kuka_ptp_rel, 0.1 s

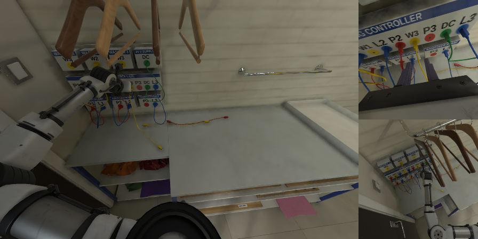R joints -75 101 79 97 -82 -55 -27, 870 214 283, 75 -2 -67, -3 -100 0, 32. Torso joints 570. Base. Camera 253 -9 609, 74 -8 -67, -11 -99 0

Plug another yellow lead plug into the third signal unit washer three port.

PTP_REL {A1 -3.56, A2 -2.01, A3 -1.78, A4 2.45, A5 -4.92, A6 -0.34, A7 7.86}
